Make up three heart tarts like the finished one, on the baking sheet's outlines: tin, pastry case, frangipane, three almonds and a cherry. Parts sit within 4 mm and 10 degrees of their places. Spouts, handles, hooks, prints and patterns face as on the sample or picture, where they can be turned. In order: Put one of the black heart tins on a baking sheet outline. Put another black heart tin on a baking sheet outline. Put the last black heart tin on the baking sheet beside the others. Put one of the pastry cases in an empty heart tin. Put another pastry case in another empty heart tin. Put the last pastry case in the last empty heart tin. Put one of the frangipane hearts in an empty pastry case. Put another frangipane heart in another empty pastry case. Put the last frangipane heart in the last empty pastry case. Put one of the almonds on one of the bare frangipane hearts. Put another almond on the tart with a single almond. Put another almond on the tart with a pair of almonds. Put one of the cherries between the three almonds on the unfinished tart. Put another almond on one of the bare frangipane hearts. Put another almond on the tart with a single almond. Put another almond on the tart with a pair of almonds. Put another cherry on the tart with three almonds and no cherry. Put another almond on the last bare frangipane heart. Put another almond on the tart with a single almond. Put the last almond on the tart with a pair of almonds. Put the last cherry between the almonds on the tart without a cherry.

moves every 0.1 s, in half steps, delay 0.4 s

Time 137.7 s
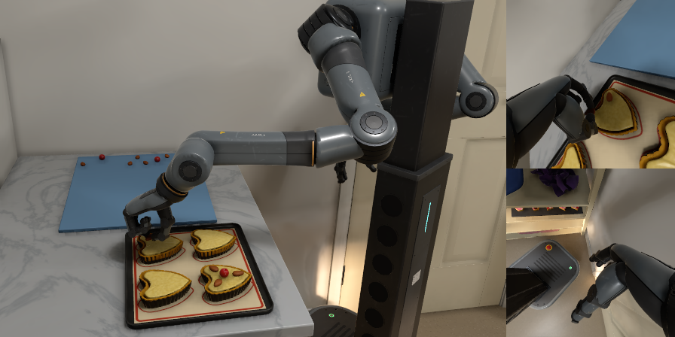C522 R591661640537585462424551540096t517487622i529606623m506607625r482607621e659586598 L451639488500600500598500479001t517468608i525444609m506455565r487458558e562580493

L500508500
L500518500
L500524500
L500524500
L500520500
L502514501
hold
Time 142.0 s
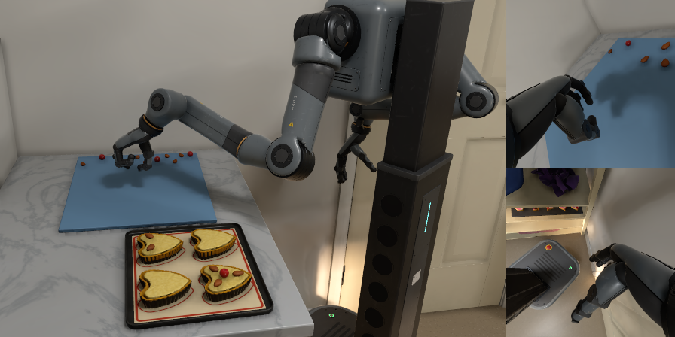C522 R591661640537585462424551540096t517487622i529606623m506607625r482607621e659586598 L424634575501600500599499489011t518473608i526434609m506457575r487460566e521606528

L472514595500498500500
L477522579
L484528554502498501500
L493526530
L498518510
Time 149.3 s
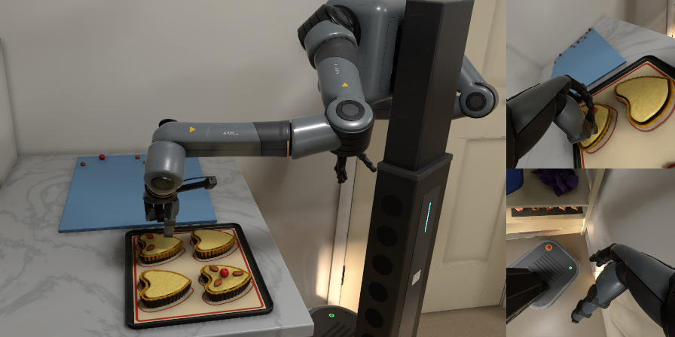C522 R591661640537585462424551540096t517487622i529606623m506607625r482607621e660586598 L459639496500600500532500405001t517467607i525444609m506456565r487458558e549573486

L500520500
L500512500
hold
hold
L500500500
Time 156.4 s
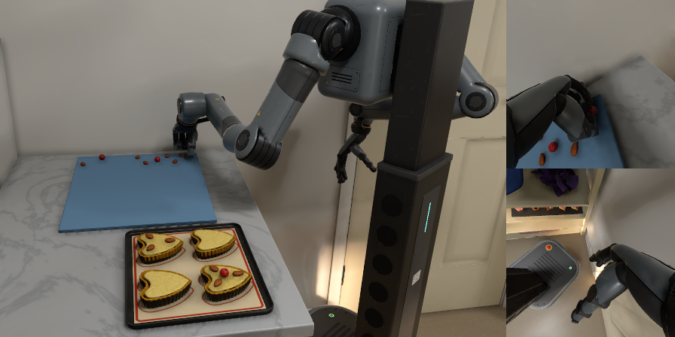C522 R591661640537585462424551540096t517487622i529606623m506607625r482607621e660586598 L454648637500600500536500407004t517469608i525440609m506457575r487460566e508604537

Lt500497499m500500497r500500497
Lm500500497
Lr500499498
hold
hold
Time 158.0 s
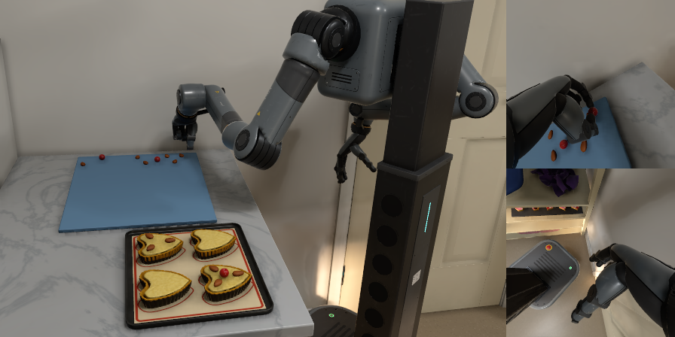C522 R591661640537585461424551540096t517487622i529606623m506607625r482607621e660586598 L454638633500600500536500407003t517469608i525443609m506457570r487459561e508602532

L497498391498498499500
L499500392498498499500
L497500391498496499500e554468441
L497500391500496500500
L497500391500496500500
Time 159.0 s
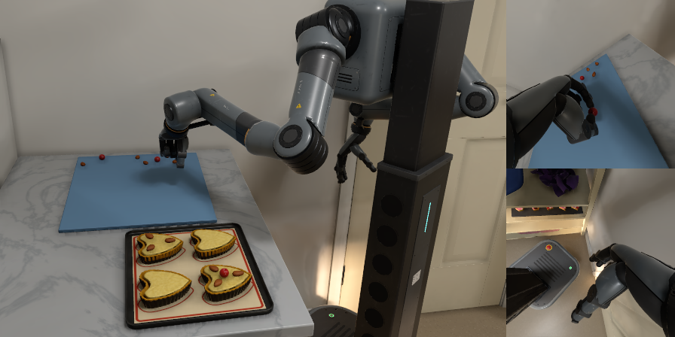C522 R591661640537585461424551540096t517487622i529606623m506607625r482607621e659585598 L454634578500600501540501409003t517470608i525443609m506457570r487459561e530588498

L498500389498496499500
L498500389
L499500392500498500500
L499500392500496500500
L497500391
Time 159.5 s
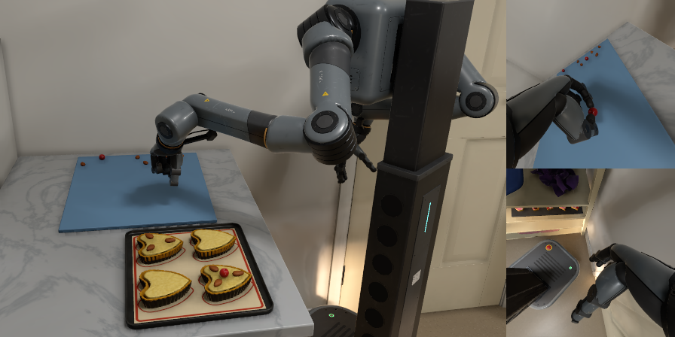C522 R591661640537585461424551540096t517487622i529606623m506607625r482607621e659585598 L453634548500600501543501410003t517470608i525443609m506457570r487459561e542578489

L497502391498498499500
L498506394498498499500
L499508407
L499510425
L498512451
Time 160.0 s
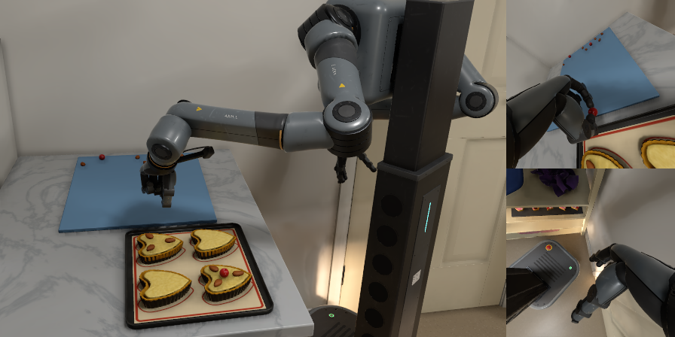C522 R591661640537585461424551540096t517487622i529606623m506607625r482607621e659585598 L453634516500600501546501411003t517470608i525443609m506457570r487459561e549573486

L499514473
L501510489500498500500
hold
hold
L500498500
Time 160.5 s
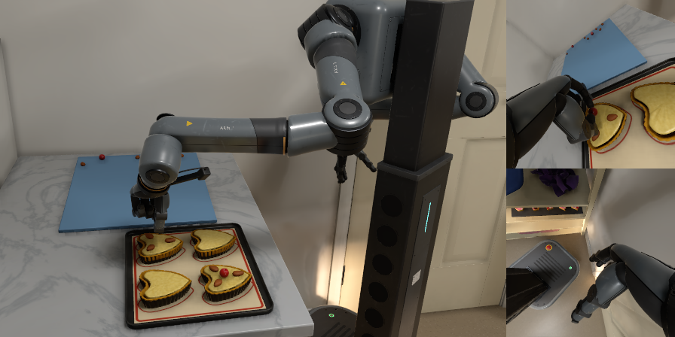C522 R591661640537585462424551540096t517487622i529606623m506607625r482607621e659585598 L453637496500600500546500411003t517470608i525443609m506457570r487459561e547573486

hold
hold
hold
L500508500
L499516502
L499522502
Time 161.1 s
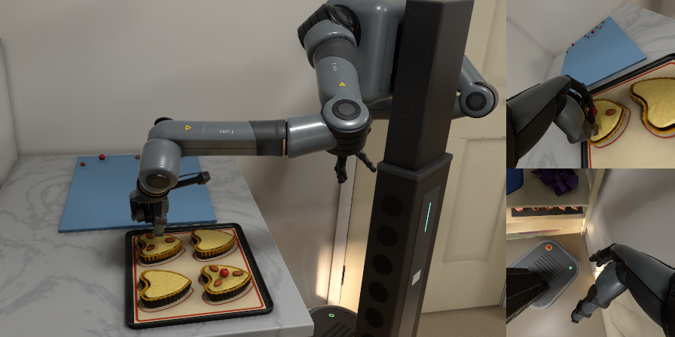C522 R591661640537585462424551540096t517487622i529606623m506607625r482607621e659585598 L453638495500600500547500412003t517470608i525443609m506457570r487459561e547573486

L500522500
L500518500
L499512502
hold
L500502500
hold
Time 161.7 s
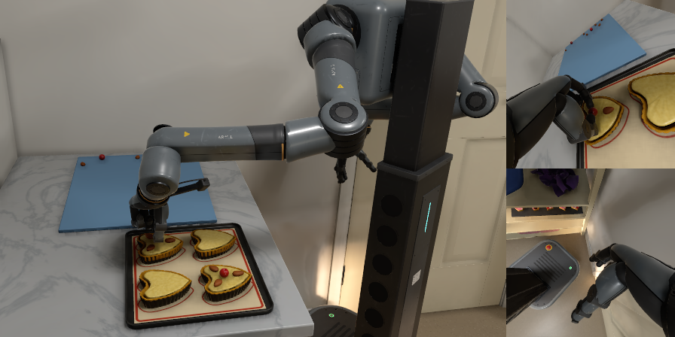C522 R591661640537585462424551540096t517487622i529606623m506607625r482607621e659585598 L452642495500600500547500412003t517470608i525443609m506457570r487459561e546575487

hold
Li500501499
Lt500499500i500501500
Lt500501500i500499500
Lt500502500i500499500
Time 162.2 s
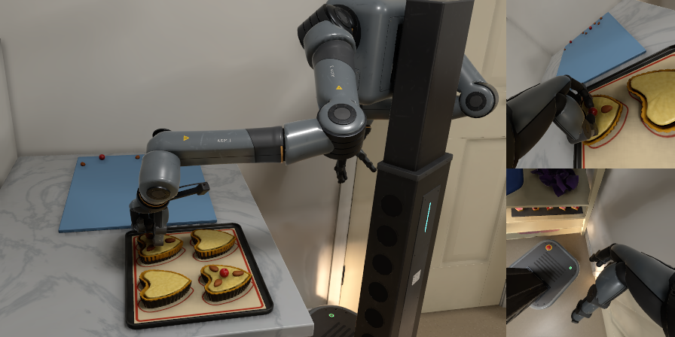C522 R591661640537585462424551540096t517487622i529606623m506607625r482607621e659585598 L452644495500600500547500412003t517469608i525443609m506457570r487459561e546575487

Lt500503500i500498500
Lt500503500i500497500
Lt500504500i501493500m500500501r500500501
Lt500502500m500500503r500501503
Lm500500504r500501504
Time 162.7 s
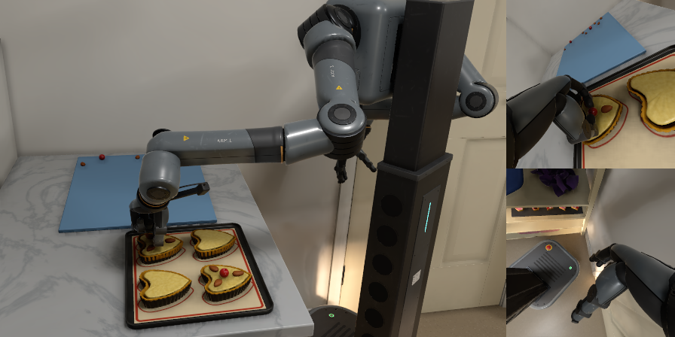C522 R591661640537585462424551540096t517487622i529606623m506607625r482607621e659585598 L452644495500600500547500412005t517471607i525442609m506457570r487459561e546575487

Lt500499500
L500498500t501499500m500500502r500500502
L500488500
L500478504m500500501r500500501
L500466520500502500500
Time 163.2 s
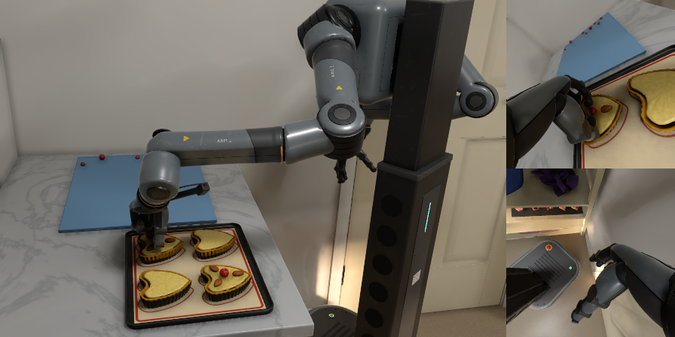C522 R591661640537585462424551540096t517487622i529606623m506607625r482607621e659585598 L452644495500600500547500412012t517474607i526435609m506457573r487460565e546575487

L499460541500504500500
L499468570500506500500
L498480594500510500500
L497492607500514500500
L495498610500518500500
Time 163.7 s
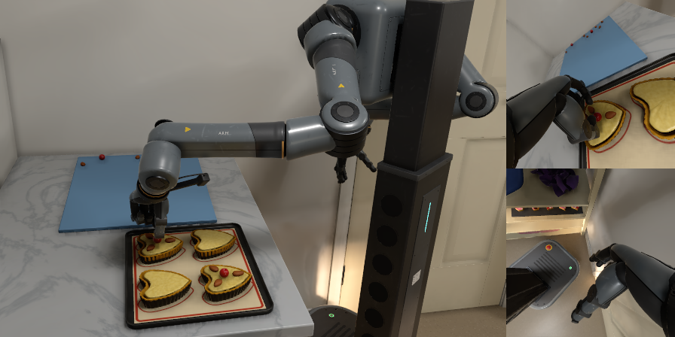C522 R591661640537585462424551540096t517487622i529606623m506607625r482607621e659585598 L452638498500600500546500411011t517473607i526435609m506457574r487460566e547574486

L497500611500522500500
L496500608500526500500
L496500608503530499500
L496500608503534499500
L498500609500536500500
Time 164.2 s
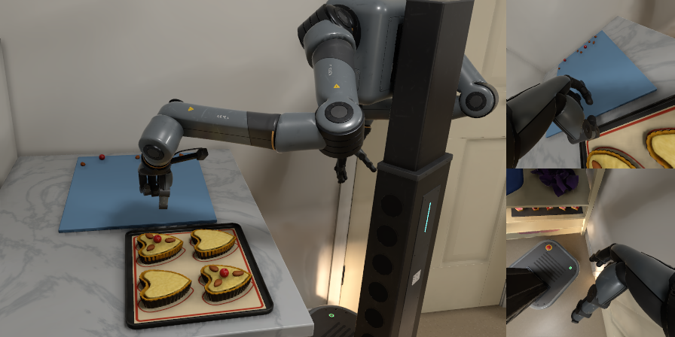C522 R591661640537585462424551540096t517487622i529606623m506607625r482607621e659585598 L452634527500600499533500406011t517473607i526435609m506457574r487460566e543575487

L498500609500536500500
L499500607502536501500
L499500607502538501500
L496500608500538500500
L495498610501536498500
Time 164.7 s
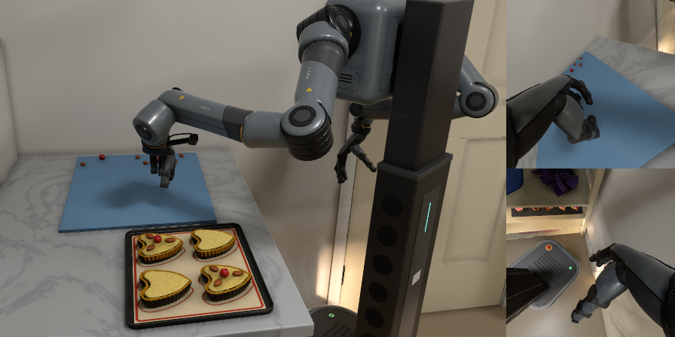C522 R591661640537585462424551540096t517487622i529606623m506607625r482607621e659585598 L451634556500600499502499400011t517473607i526435609m506457574r487459566e526578491

L498498609503536499500
L498500609502536501500
L498500609502536501500
L498498609502536501500
L498500609502532501500
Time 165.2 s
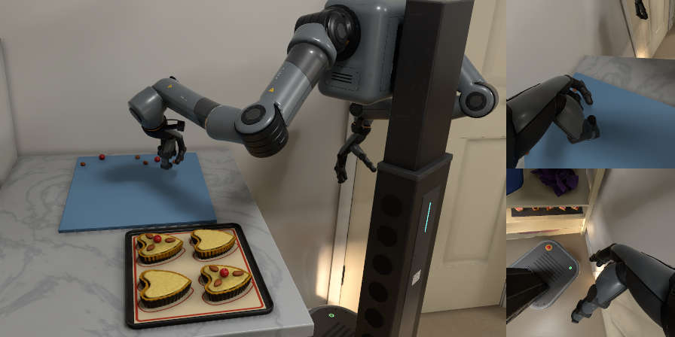C522 R591661640537585462424551540096t517487622i529606623m506607625r482607621e659585598 L450634583501600499471500404011t517473607i526435609m506457574r487459566e508581501

L498502609500528500500
L498506609500524500500
L498510605502520501500
L499518588502516501500
L499526568502512501500
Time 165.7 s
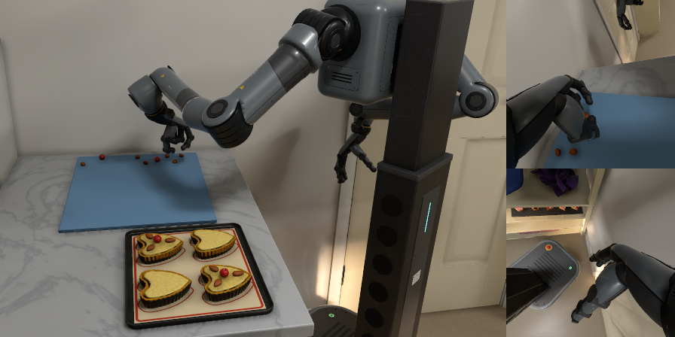C522 R591661640537585462424551540096t517487622i529606623m506607625r482607621e659585598 L449635615500600499440500420011t517473607i526435609m506457574r487459566e487585529

L499526541502508501500
L499522517
L500512504499502502500
L502504501
hold
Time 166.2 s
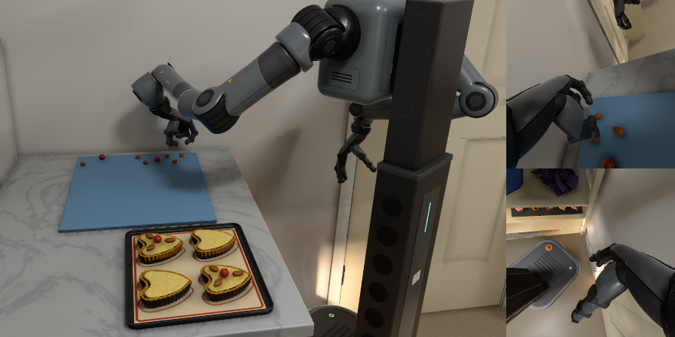C522 R591661640537585462424551540096t517487622i529606623m506607625r482607621e659585598 L449640636501600500429500429011t517473607i526435609m506457574r487459566e482586551

hold
hold
L498508499
L501516498
L501526498
L500532500
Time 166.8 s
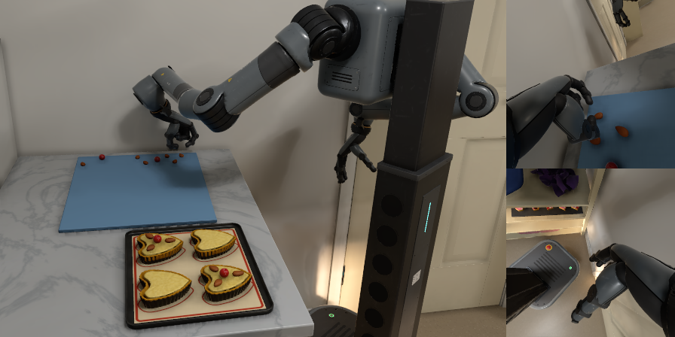C522 R591661640537585462424551540096t517487622i529606623m506607625r482607621e659585598 L449642636500600499428500430011t517473607i526435609m506457574r487459566e482586552

L500526500
L502516501
L500508500
hold
hold
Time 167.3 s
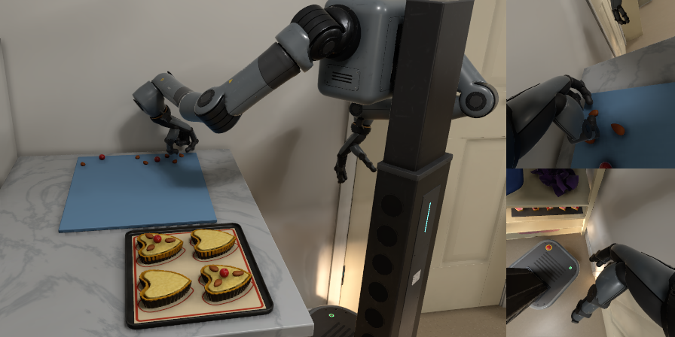C522 R591661640537585462424551540096t517487622i529606623m506607625r482607621e659585598 L449648636500600499428500430011t517473607i526435609m506457574r487459566e483587554

hold
Lt500495500i500505500
hold
Li500505500
Li500505500
Li500505500
